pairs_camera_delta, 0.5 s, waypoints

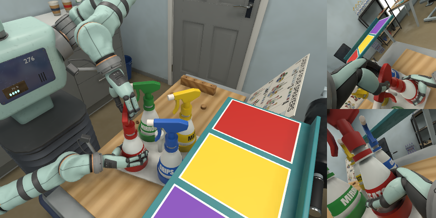R -94 135 664, 57 -34 75, 81 37 -45, 66, tips 18 3 104, 22 81 105, 7 80 105. L -104 7 540, 1 75 66, -76 -42 49, 18, tips 15 -27 102, 19 -63 105, 5 -53 101. Base. Camera 607, -2 -76 -66

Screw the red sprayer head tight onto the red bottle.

R: position x=+1 y=+5 z=+5 rotation rx=+0.3 ry=-0.3 rz=+0.3 grip=-15 thumb thumb_x=-2 thumb_y=+34 thumb_z=-4 index index_x=-3 index_y=-18 index_z=+1 middle middle_x=-2 middle_y=-17 middle_z=-2 | L: position x=+4 y=+3 z=-1 rotation rx=+0.5 ry=+45.6 rz=+40.1 grip=-13 thumb thumb_x=-4 thumb_y=+0 thumb_z=+1 index index_x=+0 index_y=+10 index_z=-1 middle middle_x=+0 middle_y=-2 middle_z=+3 | base forward=+0 left=+0 turn_left=+0.0
